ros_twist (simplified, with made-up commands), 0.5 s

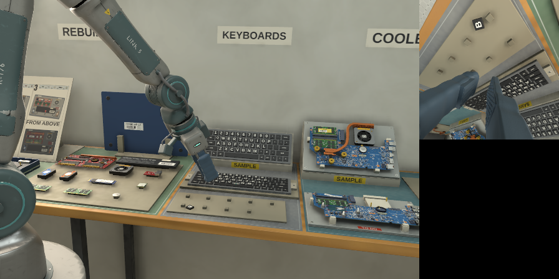R 503 -113 83, 47 -11 -88, 51 85 16, 18. Base. Camera -217 -658 427, 77 58 -27, 60 -80 2

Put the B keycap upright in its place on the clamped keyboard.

twist: {linear: {x: -0.092, y: 0.003, z: -0.058}, angular: {x: 0.66, y: 0.49, z: -1.39}}
gripper: {position: 0.018}
cmd_vel: {linear: {x: 0.000, y: 0.000}, angular: {z: 0.000}}
